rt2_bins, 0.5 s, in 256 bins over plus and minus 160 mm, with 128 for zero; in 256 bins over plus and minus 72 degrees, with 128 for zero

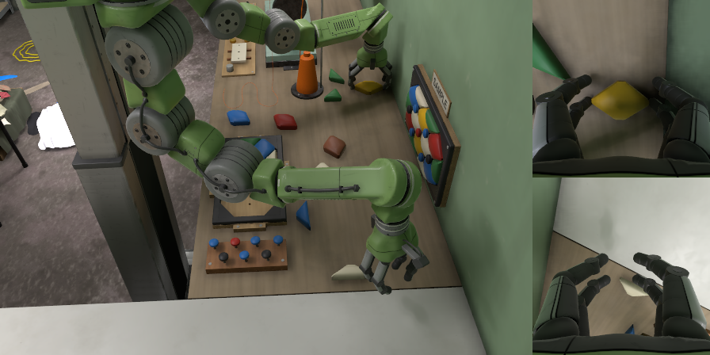R 503 -376 870, 10 -4 -99, -87 -49 -7, 34, tips 18 -25 147, 18 25 147, -18 25 147, -18 -25 147. L 591 449 801, 2 23 -97, 99 -11 0, 85, tips 18 51 146, 18 -50 146, -18 -53 147, -18 51 147. Base. Camera 301 -971 1704, -4 73 -68, 100 0 -6

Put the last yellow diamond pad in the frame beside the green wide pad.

0 128 128 128 128 128 128 184 128 128 128 128 128 128 128 128 128 128 128 128 128 128 133 128 128 128 81 128 128 128 128 127 128 128 129 128 128 128 128 128 128 128
